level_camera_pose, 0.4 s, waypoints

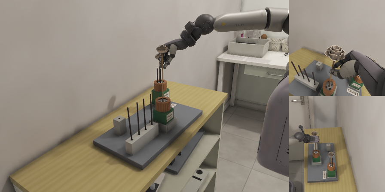R 53 273 823, -40 79 -47, -76 1 65, 0, tips 12 30 105, 14 44 106, 5 36 61, -8 34 54. Base. Camera 548, -2 43 90, 100 5 0
R513568456460579453424501565000t500500500i500500500m500500500r500500500 B500500500

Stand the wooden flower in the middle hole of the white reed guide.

R513582456456579457431501572000t501502500
